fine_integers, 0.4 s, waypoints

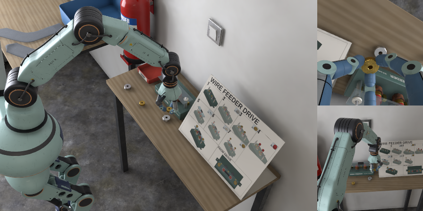R 506 -199 115, 1 0 -100, -2 100 0, 20, tips 0 -18 146, 16 9 147, -16 9 146. Base. Camera -75 -1178 1361, 32 60 -73, 88 -47 1
50617,-19863,11477,-289,31361,-67,2013,0,-1801,14631,1602,873,14672,-1568,871,14611,0,0,0

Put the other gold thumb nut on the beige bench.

44559,-22363,5232,12748,28677,-20,557,0,-443,13959,-3,-121,13774,-105,-39,13739,-2,1,0
